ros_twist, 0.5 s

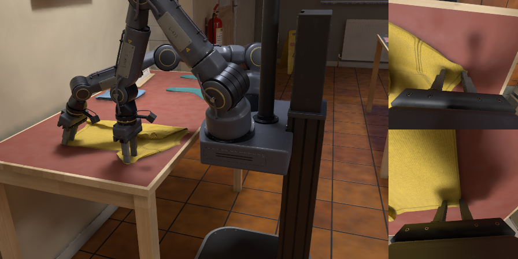R 672 170 817, 41 -1 -91, 1 100 0, 29. L 383 222 815, 0 0 -100, 1 100 0, 39. Base. Camera -196 1183 1364, 31 -87 -38, -94 -33 -2

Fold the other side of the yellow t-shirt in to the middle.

right_twist: {linear: {x: 0.000, y: -0.012, z: 0.000}, angular: {x: 0.00, y: -0.01, z: 0.00}}
right_gripper: {position: 0.010}
left_twist: {linear: {x: 0.001, y: -0.016, z: 0.000}, angular: {x: -0.01, y: 0.00, z: 0.00}}
left_gripper: {position: 0.019}
cmd_vel: {linear: {x: 0.000, y: 0.000}, angular: {z: 0.000}}
